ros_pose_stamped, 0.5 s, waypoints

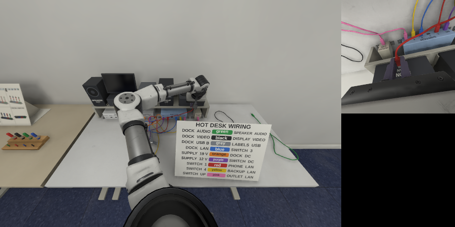R 851 -151 161, 37 0 -93, 0 100 0, 13. Base. Head 0 43. Camera 253 0 645, 73 0 -68, 0 -100 0
pose: {position: {x: 0.8513, y: -0.1507, z: 0.1606}, orientation: {x: 0.000, y: 0.982, z: 0.002, w: 0.190}}
gripper: {position: 0.0130}
base: {forward: 0.0000, left: 0.0000, turn_left: 0.000}
head: {pan: -0.001, tilt: 0.751}

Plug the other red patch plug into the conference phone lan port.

pose: {position: {x: 0.8543, y: -0.1526, z: 0.1492}, orientation: {x: -0.001, y: 0.982, z: 0.000, w: 0.191}}
gripper: {position: 0.0000}
